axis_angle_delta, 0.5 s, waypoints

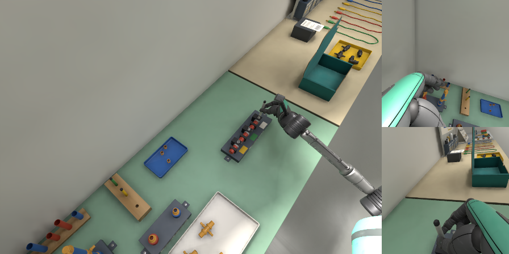R 319 -676 123, 67 -26 -70, -36 -93 0, 0, tips 15 37 124, 16 57 126, 6 45 63, -10 42 56, -22 41 51. L 544 108 498, -6 -73 -68, -97 -12 22, 96, tips 15 12 123, 21 -106 124, 4 -106 125, -13 -107 122, -28 -104 102. Base. Camera 367 -41 832, 23 -52 -82, -93 -36 -4

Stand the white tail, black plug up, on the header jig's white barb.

right position: 0.1 -0.1 -0.9; thumb: 0.1 0.9 -0.3; index: 0.2 -0.9 -0.4; middle: 0.0 0.0 0.0; ring: 0.0 -0.1 0.1; little: 0.0 0.0 0.0
left position: 0.0 0.0 0.0
base: 0.0 0.0 0.0
